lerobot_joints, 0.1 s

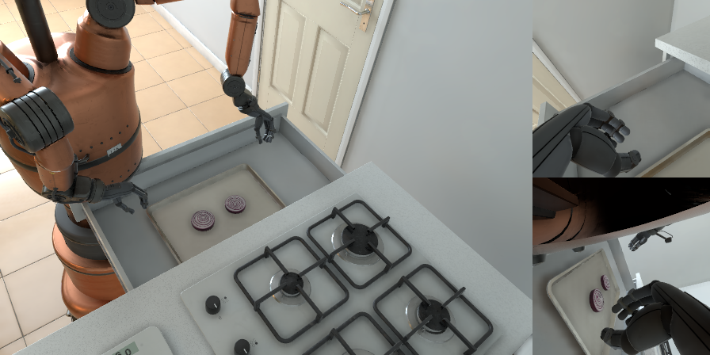R joints -12 94 -16 117 -46 -73 -49, 292 51 893, 36 29 -89, -1 95 31, 22, tips 13 22 104, 18 56 105, 3 57 105, -10 57 102. L joints 69 55 5 117 -3 -42 35, 286 497 930, 49 -22 -84, 1 -97 26, 22, tips 12 -22 104, 18 -57 105, 3 -57 105, -10 -57 102. Torso joints 359. Camera 1034 -135 1839, -50 44 -74, 58 81 9
{"right_j1.pos": -12.4, "right_j2.pos": 94.5, "right_j3.pos": -16.1, "right_j4.pos": 117.2, "right_j5.pos": -45.8, "right_j6.pos": -72.7, "right_j7.pos": -49.3, "right_grip.pos": 28, "right_thumb_x.pos": 12.9, "right_thumb_y.pos": 21.7, "right_thumb_z.pos": 104.4, "right_index_x.pos": 17.9, "right_index_y.pos": 56.3, "right_index_z.pos": 105.5, "right_middle_x.pos": 3.4, "right_middle_y.pos": 56.7, "right_middle_z.pos": 105.2, "right_ring_x.pos": -10.4, "right_ring_y.pos": 56.9, "right_ring_z.pos": 101.9, "left_j1.pos": 68.7, "left_j2.pos": 55.1, "left_j3.pos": 4.6, "left_j4.pos": 117.1, "left_j5.pos": -3.5, "left_j6.pos": -42.0, "left_j7.pos": 35.4, "left_grip.pos": 27, "left_thumb_x.pos": 12.3, "left_thumb_y.pos": -22.1, "left_thumb_z.pos": 104.0, "left_index_x.pos": 17.5, "left_index_y.pos": -57.0, "left_index_z.pos": 105.0, "left_middle_x.pos": 3.1, "left_middle_y.pos": -56.8, "left_middle_z.pos": 105.3, "left_ring_x.pos": -10.3, "left_ring_y.pos": -57.3, "left_ring_z.pos": 101.8, "t1.pos": 359.3}

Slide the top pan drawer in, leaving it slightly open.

{"right_j1.pos": -12.3, "right_j2.pos": 89.9, "right_j3.pos": -19.2, "right_j4.pos": 121.9, "right_j5.pos": -49.0, "right_j6.pos": -74.4, "right_j7.pos": -48.2, "right_grip.pos": 28, "right_thumb_x.pos": 12.8, "right_thumb_y.pos": 21.8, "right_thumb_z.pos": 104.4, "right_index_x.pos": 17.9, "right_index_y.pos": 57.1, "right_index_z.pos": 105.3, "right_middle_x.pos": 3.2, "right_middle_y.pos": 56.3, "right_middle_z.pos": 105.3, "right_ring_x.pos": -10.4, "right_ring_y.pos": 57.0, "right_ring_z.pos": 101.8, "left_j1.pos": 81.0, "left_j2.pos": 54.9, "left_j3.pos": 6.6, "left_j4.pos": 121.6, "left_j5.pos": -18.6, "left_j6.pos": -47.4, "left_j7.pos": 40.4, "left_grip.pos": 28, "left_thumb_x.pos": 12.2, "left_thumb_y.pos": -22.2, "left_thumb_z.pos": 104.0, "left_index_x.pos": 17.6, "left_index_y.pos": -57.6, "left_index_z.pos": 105.1, "left_middle_x.pos": 3.1, "left_middle_y.pos": -56.7, "left_middle_z.pos": 105.3, "left_ring_x.pos": -10.3, "left_ring_y.pos": -57.2, "left_ring_z.pos": 101.9, "t1.pos": 359.4}
